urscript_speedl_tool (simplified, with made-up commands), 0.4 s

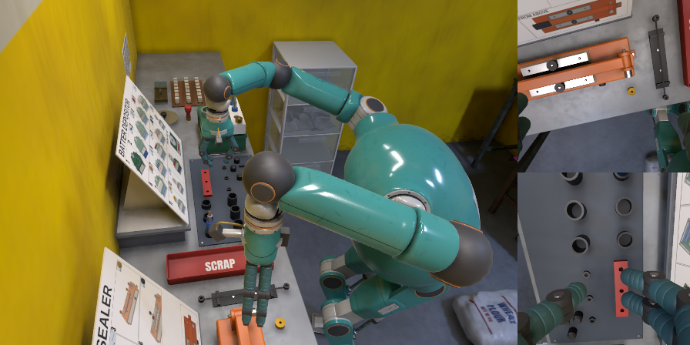R -77 685 895, 1 100 2, -98 1 -18, 30, tips 0 -24 146, 12 23 147, -12 23 147. L 34 561 392, 0 100 0, 8 0 100, 126, tips 0 75 145, 12 -74 147, -12 -74 147. Base. Camera 862, 4 63 78, 100 -7 0

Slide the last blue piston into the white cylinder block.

right: speedl(in_tool([0.237, 0.061, 0.069, 0.00, 0.00, 0.00]), a=5)
right: rq_move(194)
right: set_thumb([0.000, 0.000, 0.000])
right: set_index([0.000, 0.000, 0.000])
right: set_middle([0.000, 0.000, 0.000])
left: speedl(in_tool([0.000, 0.000, 0.000, 0.00, 0.00, 0.00]), a=5)
left: rq_move(0)
left: set_thumb([0.000, 0.000, 0.000])
left: set_index([0.000, 0.000, 0.000])
left: set_middle([0.000, 0.000, 0.000])
set_base([0.000, 0.000, 0.000])
